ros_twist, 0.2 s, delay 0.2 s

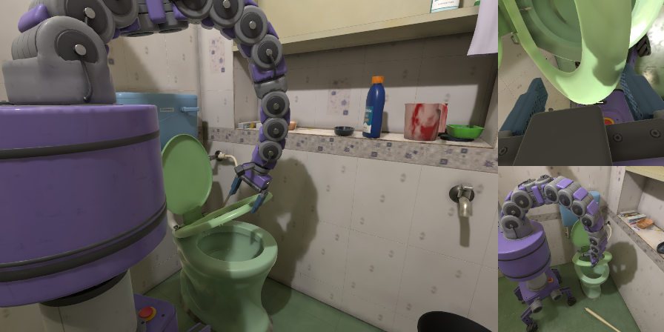R 421 -216 604, 9 42 -90, -30 -85 -43, 91. Base. Camera -323 -450 930, 93 27 -26, 28 -96 0

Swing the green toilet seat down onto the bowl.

twist: {linear: {x: -0.023, y: -0.059, z: -0.221}, angular: {x: -0.09, y: -0.20, z: -0.10}}
gripper: {position: 0.094}
cmd_vel: {linear: {x: 0.000, y: 0.000}, angular: {z: 0.00}}
